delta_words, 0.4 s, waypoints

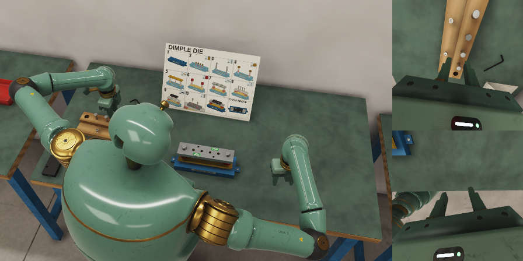R 314 1181 678, 0 100 0, 100 0 3, 49. L -346 1220 1032, 1 100 -1, 25 0 97, 30. Base. Camera 1352, 0 79 61, 100 0 0

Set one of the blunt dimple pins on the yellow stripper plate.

R right 0 L left 95 down 26 away 44 tipaway 1 cw 1 B500500500
